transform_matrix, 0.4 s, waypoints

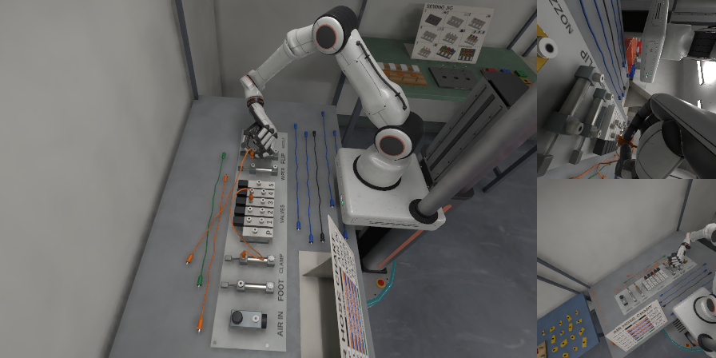R 514 -73 112, 40 75 -52, -87 49 3, 0, tips 24 50 154, 26 78 156, 9 64 89, -14 61 79, -31 59 72. Base. Camera 460 617 903, -2 -60 -80, -100 -5 6
matrix: -0.275 -0.872 0.404 0.514 -0.441 0.488 0.753 -0.073 -0.854 0.029 -0.519 0.112; gripper: 0.000; thumb: 0.024 0.050 0.154; index: 0.026 0.078 0.156; middle: 0.009 0.064 0.089; ring: -0.014 0.061 0.079; little: -0.031 0.059 0.072
base: 0.000 0.000 0.000

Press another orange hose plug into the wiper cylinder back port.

matrix: -0.287 -0.871 0.398 0.512 -0.443 0.489 0.751 -0.073 -0.849 0.039 -0.526 0.088; thumb: 0.026 0.063 0.148; index: 0.029 0.065 0.149; ring: -0.014 0.062 0.079; little: -0.030 0.059 0.072
